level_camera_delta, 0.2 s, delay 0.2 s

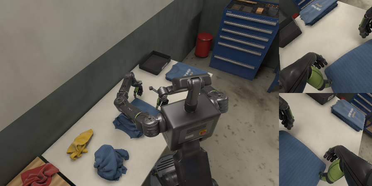R 87 1215 987, -31 92 -24, 47 37 80, 47, tips 15 16 124, 21 78 125, 4 78 125, -13 78 122, -28 80 110. L -83 1214 1117, -13 92 -37, -63 -37 -69, 47, tips 15 -16 124, 21 -78 126, 4 -78 125, -13 -78 122, -27 -81 110. Base. Camera 1294, -4 73 69, 100 6 0

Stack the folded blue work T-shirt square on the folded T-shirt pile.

R496518498500501500501t500500500i500500500m500500500r500501500l500500500 L506519499500501501501t500501500i500500500m500500500r500500500l500500500 B500500500
